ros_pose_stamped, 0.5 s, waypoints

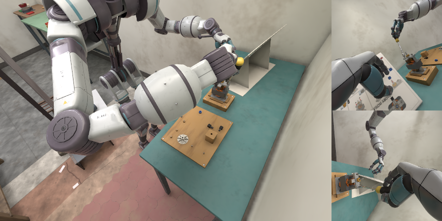R 639 111 1113, 34 61 -71, -63 71 32, 22, tips 23 37 152, 33 79 155, 8 81 154. L 498 394 958, 53 -31 -79, -67 41 -61, 40, tips 21 -28 153, 30 -89 155, 6 -89 154. Base. Camera 802 -479 1524, -48 45 -76, 78 62 -12
right_pose: {position: {x: 0.6386, y: 0.1109, z: 1.1127}, orientation: {x: -0.272, y: 0.884, z: 0.263, w: 0.275}}
right_gripper: {position: 0.0225}
right_thumb: {thumb_x: 0.0232, thumb_y: 0.0369, thumb_z: 0.1522}
right_index: {index_x: 0.0332, index_y: 0.0789, index_z: 0.1550}
right_middle: {middle_x: 0.0077, middle_y: 0.0806, middle_z: 0.1542}
left_pose: {position: {x: 0.4983, y: 0.3938, z: 0.9581}, orientation: {x: -0.464, y: 0.825, z: -0.281, w: 0.163}}
left_gripper: {position: 0.0405}
left_thumb: {thumb_x: 0.0215, thumb_y: -0.0278, thumb_z: 0.1532}
left_index: {index_x: 0.0296, index_y: -0.0885, index_z: 0.1547}
left_middle: {middle_x: 0.0060, middle_y: -0.0888, middle_z: 0.1543}
base: {forward: 0.0000, left: 0.0000, turn_left: 0.000}

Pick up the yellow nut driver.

right_pose: {position: {x: 0.6323, y: 0.1362, z: 1.1228}, orientation: {x: -0.287, y: 0.898, z: 0.202, w: 0.264}}
right_gripper: {position: 0.0078}
right_thumb: {thumb_x: 0.0261, thumb_y: 0.0695, thumb_z: 0.1393}
right_index: {index_x: 0.0305, index_y: 0.0590, index_z: 0.1477}
right_middle: {middle_x: 0.0074, middle_y: 0.0628, middle_z: 0.1462}
left_pose: {position: {x: 0.4982, y: 0.3936, z: 0.9582}, orientation: {x: -0.463, y: 0.824, z: -0.281, w: 0.163}}
left_gripper: {position: 0.0409}
left_thumb: {thumb_x: 0.0216, thumb_y: -0.0274, thumb_z: 0.1533}
left_index: {index_x: 0.0296, index_y: -0.0884, index_z: 0.1543}
left_middle: {middle_x: 0.0055, middle_y: -0.0887, middle_z: 0.1544}
